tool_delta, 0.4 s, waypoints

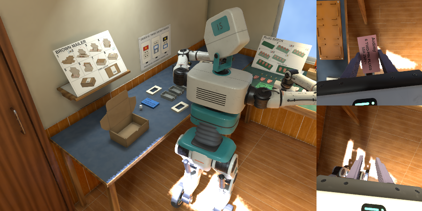R 757 1031 1418, -6 97 23, 84 17 -51, 42. L 451 1000 1598, 11 98 17, 84 0 -54, 57. Base. Camera 1167, -2 58 81, 100 4 0

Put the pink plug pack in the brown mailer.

R500500500 L500500500500500500492 B381500500
